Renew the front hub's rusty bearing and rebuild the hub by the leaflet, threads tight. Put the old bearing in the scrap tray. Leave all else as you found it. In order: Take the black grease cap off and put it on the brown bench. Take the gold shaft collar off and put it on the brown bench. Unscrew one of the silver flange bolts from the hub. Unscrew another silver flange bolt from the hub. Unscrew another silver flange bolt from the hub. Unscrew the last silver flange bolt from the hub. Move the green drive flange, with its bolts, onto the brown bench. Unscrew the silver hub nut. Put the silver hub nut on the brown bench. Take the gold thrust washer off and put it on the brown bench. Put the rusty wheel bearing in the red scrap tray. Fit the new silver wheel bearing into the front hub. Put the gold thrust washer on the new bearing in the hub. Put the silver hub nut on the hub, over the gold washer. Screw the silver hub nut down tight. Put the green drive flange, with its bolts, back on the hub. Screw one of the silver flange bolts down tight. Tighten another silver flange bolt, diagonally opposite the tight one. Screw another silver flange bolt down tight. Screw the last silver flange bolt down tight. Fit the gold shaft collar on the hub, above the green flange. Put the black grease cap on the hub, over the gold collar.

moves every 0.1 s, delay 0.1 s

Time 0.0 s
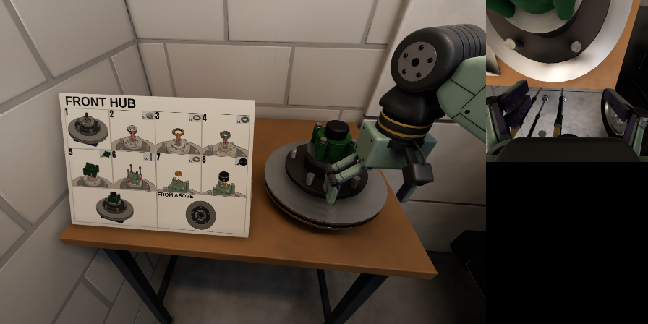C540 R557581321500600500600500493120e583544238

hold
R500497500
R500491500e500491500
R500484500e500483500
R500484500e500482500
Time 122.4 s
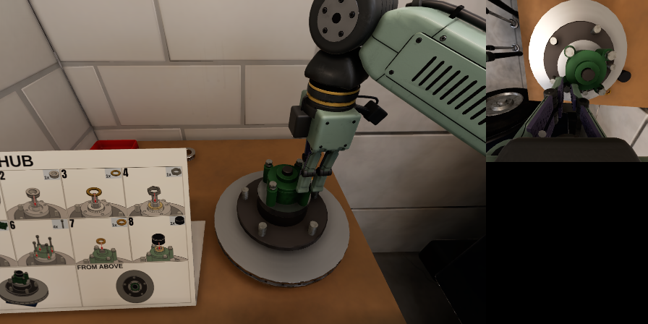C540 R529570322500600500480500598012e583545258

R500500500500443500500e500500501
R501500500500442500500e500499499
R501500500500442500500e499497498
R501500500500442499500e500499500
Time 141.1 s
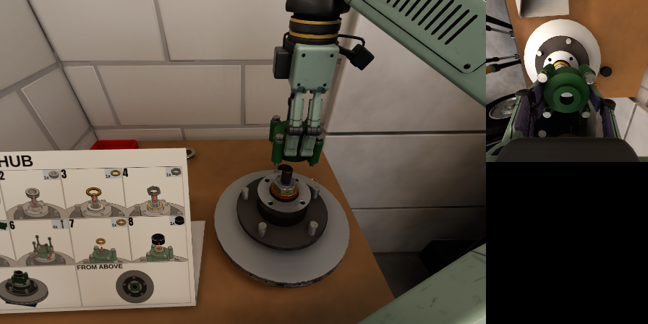C540 R524554335500600500504500600071e575535272

R518497550500515500500
R519499553501517499500
R519502552501518499500
R519505551501518499500
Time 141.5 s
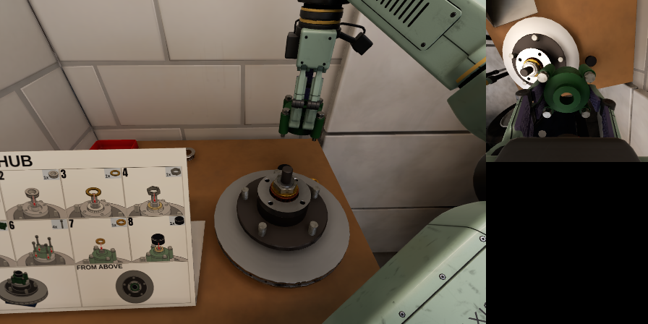C540 R531554356500600499526501597071e569534283

R519510551501519499500e482504529
R517514548502519499500e483505527
R516519544502520499500e484508526
R514523540501519500500e486512524
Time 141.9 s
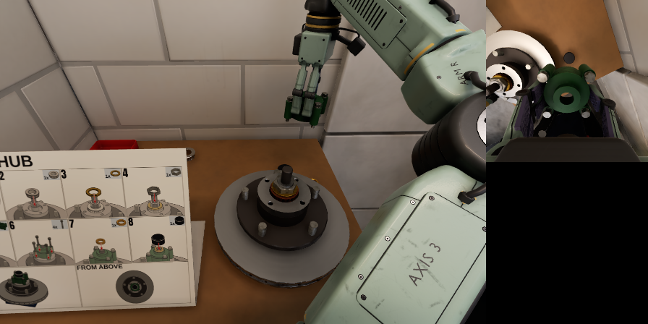C540 R539560377500600499552501586071e562536297

R513529536501520500500e488514523
R511534532501520499500e491516519
R510538526501519499500e496519515
R508543523501520500500e500521513
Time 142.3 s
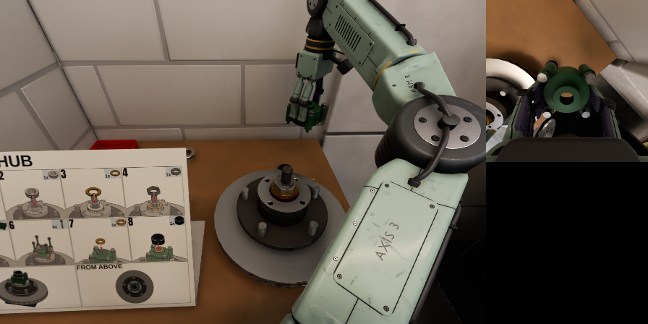C540 R544574392500600500574500567071e557542306

R507548518501520500500e504522508
R505552514500519500500e506523505
R503553508500518500500e509524503
R501550505500516500500e510523500
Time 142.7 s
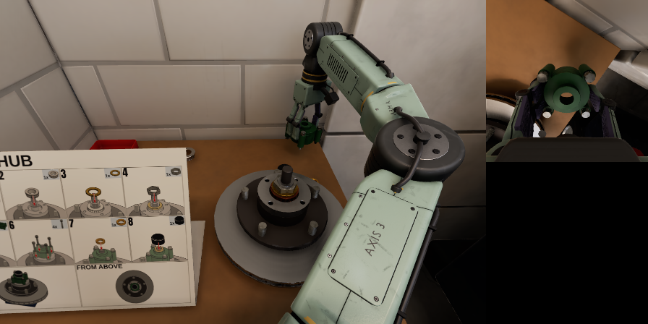C540 R547595399500600500590500544071e558551311

R500540501501512500500e509517500
R500528500500509500500e506514498
R500516499500505500500e504509498
R499507499e502503499
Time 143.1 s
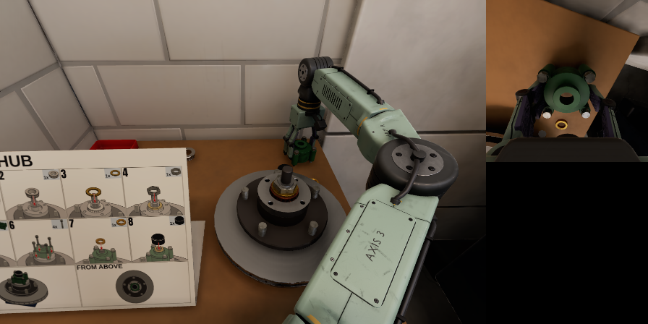C540 R548612400500600500596500528071e561560311

R499502499e501500499
R500502500500500500517
R500501500
hold
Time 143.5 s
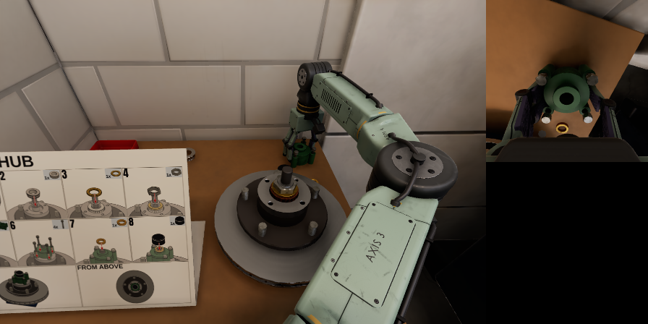C540 R547614400500600500596500528074e562561311

hold
hold
hold
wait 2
R500485500
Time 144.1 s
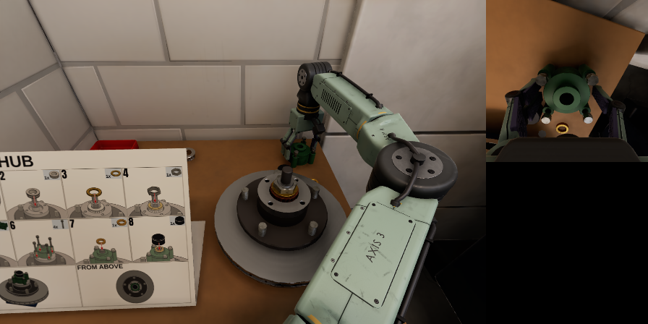C540 R547614400500600500596500528088e562561311

R500469500
R499455499500504500500e490477501
R500449499500508500466e486473501
R499447498500513500500
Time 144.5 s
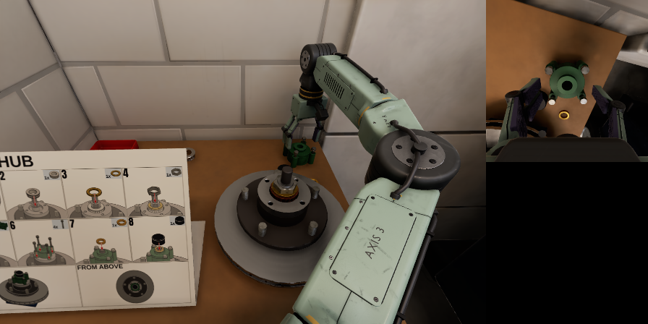C540 R547601400500600500597500524088e560556311

R498451495500517500500
R497455491500519500500
R496460488500520500500
R494463484500520500500e497477490
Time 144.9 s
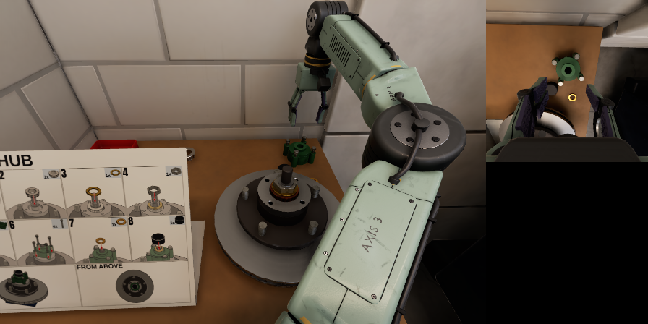C540 R546580397500600500600500500063e555546311

R493467481499519500500e499477486
R493471477499519500500
R491475475500519500500
R490479471500519500500
